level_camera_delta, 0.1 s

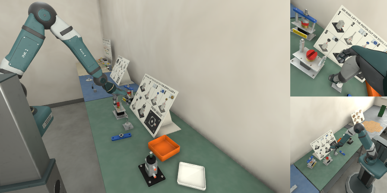R -166 453 884, -6 99 12, 90 0 44, 57, tips 15 11 124, 24 84 125, 6 84 125. Base. Camera 587, -1 41 91, 100 3 0

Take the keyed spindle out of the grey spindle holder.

R517522454510525503495t500502500i500498499m500498500 B500500500
